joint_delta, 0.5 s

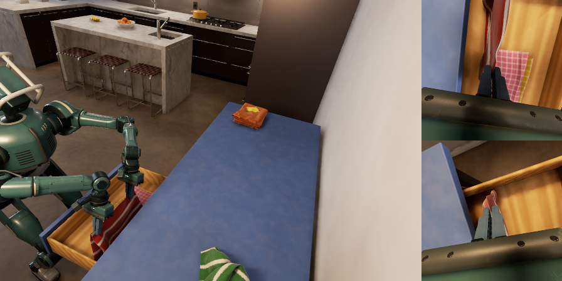R joints 109 14 -118 72 -82 89 148, 557 -148 873, 7 -37 -93, -99 7 -11, 3. L joints 85 25 -78 77 -88 80 -44, 558 52 871, 8 -33 -94, -99 7 -11, 4. Torso joints 270. Base. Camera 1110 -569 1761, -25 78 -57, 92 37 10

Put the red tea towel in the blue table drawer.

R470549463705488447647502 L413583462707454441622503 B500500500
